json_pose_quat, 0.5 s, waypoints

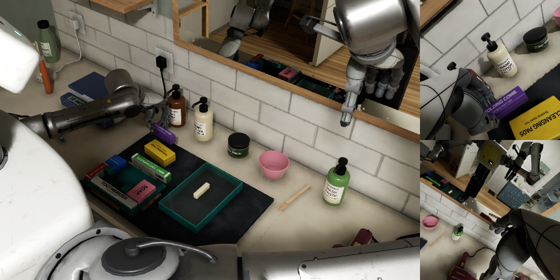R 614 -217 519, 0 0 -100, 100 0 0, 104, tips 9 -10 133, 25 112 135, 7 113 135, -11 113 131. L 673 429 76, 0 1 -100, -100 0 0, 19, tips 16 -32 134, 26 -68 135, 7 -67 135, -11 -43 66. Base. Camera -30 -447 963, 56 51 -65, 68 -73 1
{"right": {"position": [0.614, -0.217, 0.519], "rotation": [0.001, -0.707, -0.707, 0.001], "gripper": 0.104, "thumb": [0.009, -0.010, 0.133], "index": [0.025, 0.112, 0.135], "middle": [0.007, 0.113, 0.135], "ring": [-0.011, 0.113, 0.131]}, "left": {"position": [0.673, 0.429, 0.076], "rotation": [0.003, -0.707, 0.707, 0.001], "gripper": 0.019, "thumb": [0.016, -0.032, 0.134], "index": [0.026, -0.068, 0.135], "middle": [0.007, -0.067, 0.135], "ring": [-0.011, -0.043, 0.066]}, "base": [0.000, 0.000, 0.000]}

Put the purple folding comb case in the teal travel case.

{"right": {"position": [0.614, -0.218, 0.519], "rotation": [0.000, -0.707, -0.707, 0.001]}, "left": {"position": [0.651, 0.422, 0.106], "rotation": [0.001, -0.596, 0.803, 0.000], "gripper": 0.005, "thumb": [0.017, -0.046, 0.130], "index": [0.025, -0.061, 0.133], "middle": [0.007, -0.060, 0.132], "ring": [-0.011, -0.045, 0.061]}}
